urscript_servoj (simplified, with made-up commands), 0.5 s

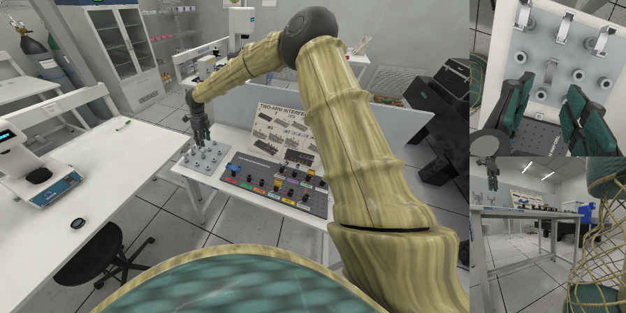R joints 120 2 41 81 -44 -57 -9, 814 86 1015, -1 0 -100, 86 -50 -1, 46. Torso joints 707. Base. Camera 131 -9 1558, 70 -8 -71, -12 -99 0
servoj([2.0955, 0.0395, 0.7185, 1.4186, -0.7726, -0.9911, -0.1615])
rq_move(149)
set_torso([0.707])
set_base([0.000, 0.000, 0.0000])

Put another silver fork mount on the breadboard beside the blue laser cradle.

servoj([2.0423, -0.0040, 0.7013, 1.3707, -0.7761, -0.9584, -0.1572])
set_base([0.000, 0.000, -0.0005])
